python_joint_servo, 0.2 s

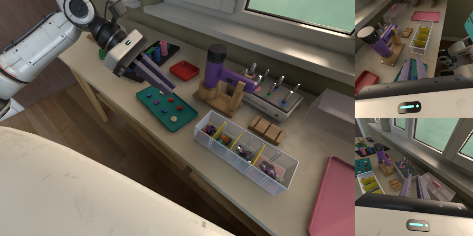R joints 88 100 -75 136 -92 34 12, 467 -271 228, 78 45 -43, 50 -87 0, 18. L joints 40 65 -25 109 114 -79 133, 433 198 135, 11 -76 -65, -99 -14 0, 16. Torso joints 212. Base. Head 25 52. Camera 139 33 424, 56 27 -79, 43 -90 0
right.servo_j([1.528, 1.748, -1.311, 2.377, -1.600, 0.596, 0.213])
right.gripper.move(0.018)
left.servo_j([0.705, 1.127, -0.437, 1.904, 1.993, -1.379, 2.314])
left.gripper.move(0.016)
torso.move(0.212)
base.move(0.000, 0.000, 0.000)
head.move(0.444, 0.902)

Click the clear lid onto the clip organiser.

right.servo_j([1.526, 1.756, -1.314, 2.377, -1.592, 0.590, 0.200])
left.servo_j([0.709, 1.123, -0.441, 1.905, 1.988, -1.380, 2.319])
base.move(0.001, 0.000, 0.011)
